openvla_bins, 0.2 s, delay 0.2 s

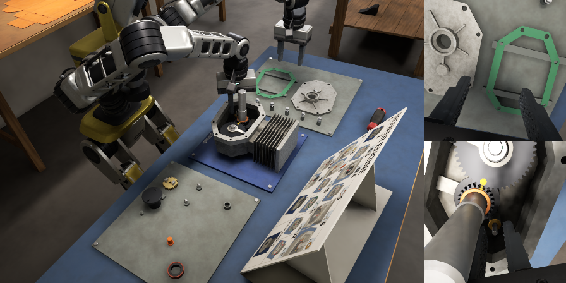R 76 -102 1068, 7 73 68, -100 8 1, 20. L 264 -278 1174, 7 73 68, -84 -32 43, 60. Base. Camera 1577, -7 -73 -68

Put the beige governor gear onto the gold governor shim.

103 133 114 117 87 86 47 128 128 128 128 128 128 138 128 128 128
